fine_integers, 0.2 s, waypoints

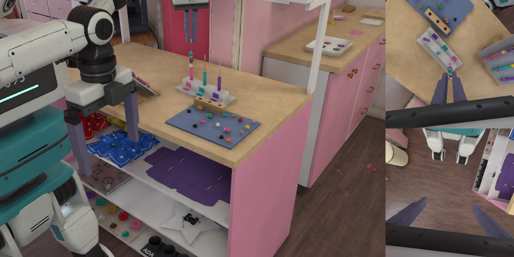R 371 37 235, 0 0 -100, 0 100 0, 128. L 76 780 219, 0 0 -100, -69 -72 0, 13. Base. Camera 853 -380 665, -47 71 -52, 84 55 -1
37072,3677,23524,5,31415,2,12800,7611,78050,21908,-29119,11769,5,1283,0,0,0

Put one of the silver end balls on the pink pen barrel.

37061,3672,23531,8,31418,-3,12800,7608,78046,21926,-29094,11757,54,936,0,2,0
